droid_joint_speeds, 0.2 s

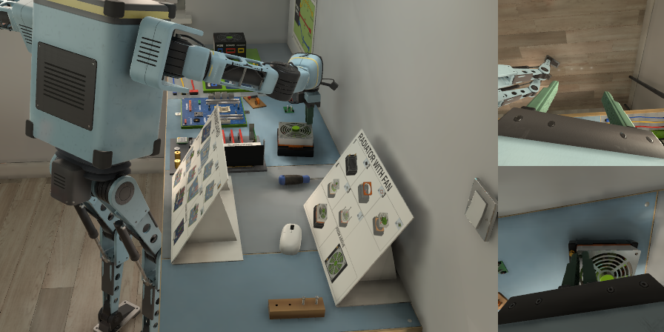R joints 80 41 -74 59 -109 81 -118, 576 -398 80, 1 -5 -100, -70 -71 3, 7. L joints 117 103 -97 141 -88 96 -28, 241 419 263, 0 1 -100, 91 41 1, 82. Torso joints 490. Base. Camera -1075 -1255 1021, 70 48 -53, 57 -82 2

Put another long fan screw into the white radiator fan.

[-0.03, -0.11, 0.14, -0.17, -0.05, 0.14, 1.98, 1.00, 0.00, 0.01, 0.00, 0.00, 0.00, 0.00, -0.01, 0.25, 0.000, 0.000, 0.000, 0.00]
